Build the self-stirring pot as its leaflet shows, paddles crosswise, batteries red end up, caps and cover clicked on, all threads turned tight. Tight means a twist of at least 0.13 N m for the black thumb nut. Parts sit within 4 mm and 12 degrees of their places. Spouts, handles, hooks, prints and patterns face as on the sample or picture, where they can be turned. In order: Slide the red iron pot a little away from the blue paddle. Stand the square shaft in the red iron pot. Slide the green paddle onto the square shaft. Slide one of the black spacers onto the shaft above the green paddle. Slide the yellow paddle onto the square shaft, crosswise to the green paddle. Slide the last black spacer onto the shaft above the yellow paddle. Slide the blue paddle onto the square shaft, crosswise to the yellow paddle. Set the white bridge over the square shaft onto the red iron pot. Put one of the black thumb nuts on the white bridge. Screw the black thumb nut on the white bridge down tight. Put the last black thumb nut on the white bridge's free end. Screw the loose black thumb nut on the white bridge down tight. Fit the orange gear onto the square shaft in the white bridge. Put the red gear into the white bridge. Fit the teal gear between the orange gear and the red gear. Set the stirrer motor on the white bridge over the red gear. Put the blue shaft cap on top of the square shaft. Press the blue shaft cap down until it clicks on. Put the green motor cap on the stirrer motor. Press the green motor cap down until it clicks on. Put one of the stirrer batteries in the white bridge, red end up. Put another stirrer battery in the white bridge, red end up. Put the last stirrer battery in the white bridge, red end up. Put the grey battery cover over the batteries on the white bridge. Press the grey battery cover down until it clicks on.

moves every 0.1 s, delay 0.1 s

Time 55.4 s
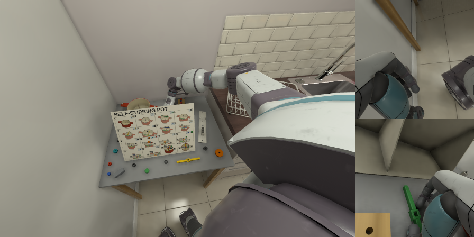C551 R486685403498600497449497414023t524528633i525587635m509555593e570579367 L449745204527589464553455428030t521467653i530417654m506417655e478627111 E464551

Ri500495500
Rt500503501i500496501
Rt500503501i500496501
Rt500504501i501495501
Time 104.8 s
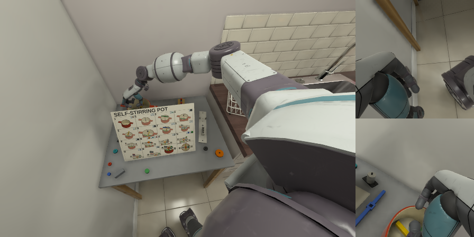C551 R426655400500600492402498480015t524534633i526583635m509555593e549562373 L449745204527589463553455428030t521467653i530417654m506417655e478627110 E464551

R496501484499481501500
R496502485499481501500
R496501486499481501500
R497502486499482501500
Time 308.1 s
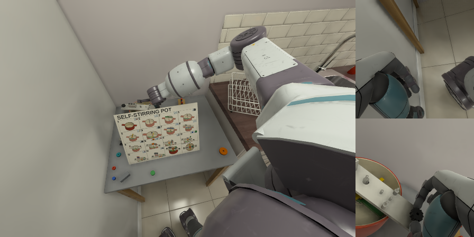C551 R467662406500600505495495600014t521534633i532580635m509556587e568551373 L449744204527589464553455428030t521467653i530417654m506417655e478627110 E464551

Rt494505500i504494500
Rt501507499i499493499
Rt505508499i496493498
Rt506505499i496494498
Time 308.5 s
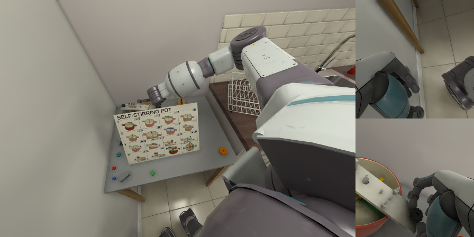C551 R467662406500600505495495600005t510540633i540573635m509556587e568551373 L449744204527589464553455428030t521467653i530417654m506417655e478627110 E464551

hold
Rt505502499i496496498
Rt506502499i495497498
Rt507502499i494497498
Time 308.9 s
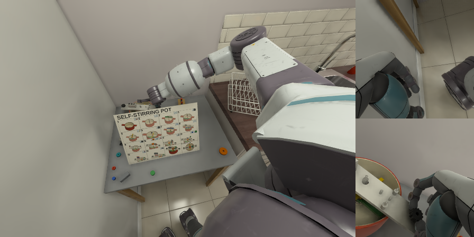C551 R467662406500600505495495600003t513541633i538572635m509556587e568551373 L449744204527589464553455428030t521467653i530417654m506417655e478627110 E464551

Rt508502498i494497497
Rt508503498i494497497
Rt508504498i495496497
Rt507504498i496495497
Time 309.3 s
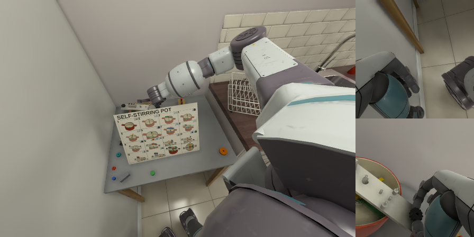C551 R467662406500600505495495600008t520538633i531576635m509556587e568551373 L449744204527589463553455428030t521467653i530417654m506417655e478627110 E464551

Rt504499500i498500500
Rt502498500i499502500
Rt501497499i500504499
Rt499498499i502503499
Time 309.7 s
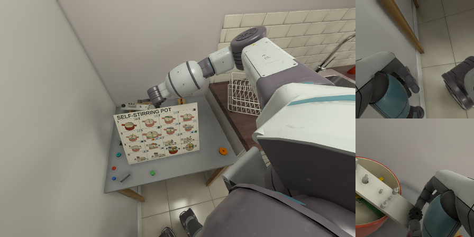C551 R467662406500600505495495600011t525536633i527578635m509556587e568551373 L449744204527589464553455428030t521467653i530417654m506417655e478627110 E464551

Rt493500500i507501500
Rt488502500i512497500
Rt486504500i512495500
Rt492504500i507494500
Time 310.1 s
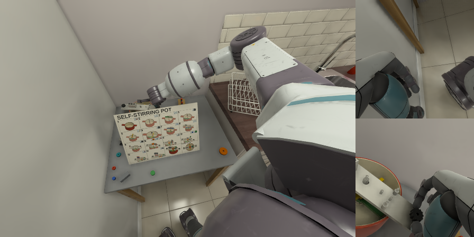C551 R467662406500600505495495600013t518535633i534580635m509556587e568551373 L449744204527589464553455428030t521467653i530417654m506417655e478627110 E464551

Rt498506500i501494500
Rt504507499i497493498
Rt505507499i496493498
Rt505504499i496495498
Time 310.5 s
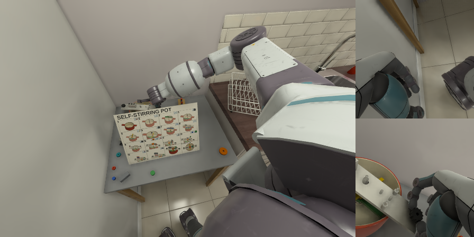C551 R467662406500600505495495600003t511541633i540573635m509556587e568551373 L449744204527589464553455428030t521467653i530417654m506417655e478627110 E464551

Rt505503499i496496498
Rt506502499i495497498
Rt507502499i494497498
Rt508502498i494497497
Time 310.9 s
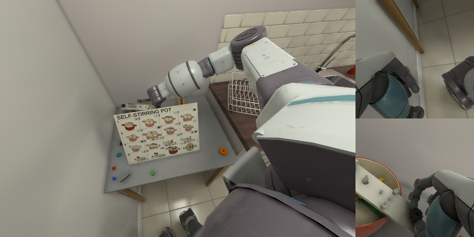C551 R467662406500600505495495600004t514540633i538573635m509556587e568551373 L449744204527589464553455428030t521467653i530417654m506417655e478627110 E464551

Rt508503498i494497497
Rt509503498i495496497
Ri496495498
Rt506504498i497495498
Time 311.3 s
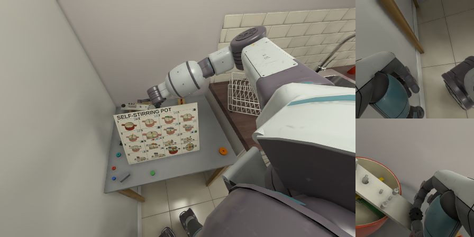C551 R467662406500600505495495600009t521537633i530576635m509556587e568551373 L449744204527589463553455428030t521467653i530417654m506417655e478627110 E464551

Rt502499500i498501500
Rt501497499i499504499
Ri501504499
Rt495499500i505502500
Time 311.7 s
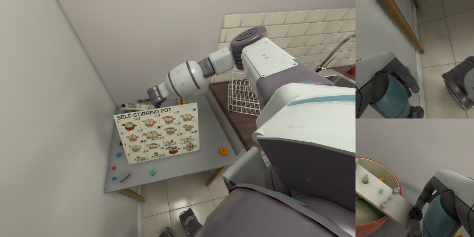C551 R467662406500600505495495600012t525535633i526579635m509556587e568551373 L449744204527589464553455428030t521467653i530417654m506417655e478627110 E464551

Rt489501500i510499500
Rt486503500i513495500
Rt489504500i509494500
Rt496505500i503494500
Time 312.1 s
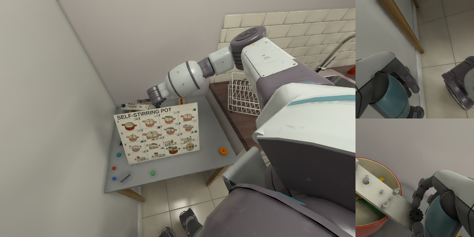C551 R467662406500600505495495600012t515535633i537579635m509556587e568551373 L449744204527589464553455428030t521467653i530417654m506417655e478627110 E464551

Rt502507500i498493499
Rt505508499i496493498
Rt505505499
Rt505503499i496496498
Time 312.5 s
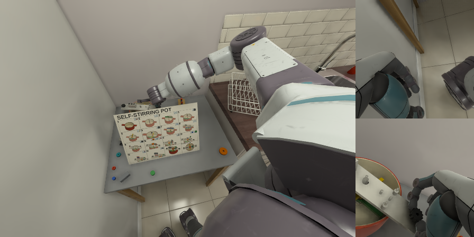C551 R467662406500600505495495600002t512541633i540572635m509556587e568551373 L449744204527589464553455428030t521467653i530417654m506417655e478627110 E464551

Rt506502499
Rt507502499i495497498
Rt508502499i494497498
Rt508503498i493497497
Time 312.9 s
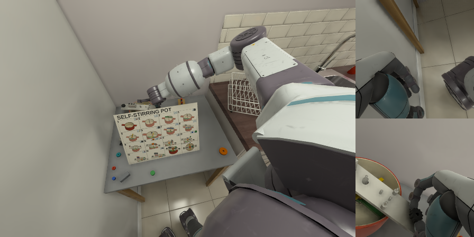C551 R467662406500600505495495600005t514540633i537573635m509556587e568551373 L449744204527589464553455428030t521467653i530417654m506417655e478627110 E464551

Rt509503498i494497497
Rt508504498i495496498
Rt507504498
Rt503499500i498500500
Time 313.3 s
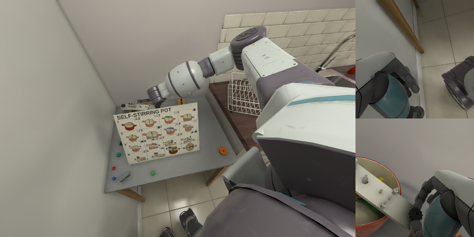C551 R467662406500600505495495600009t522537633i529576635m509556587e568551373 L449744204527589463553455428030t521467653i530417654m506417655e478627110 E464551

Rt502498499i499503499
Rt501497499i500504499
Rt498498499i503503499
Rt492500500i509500500
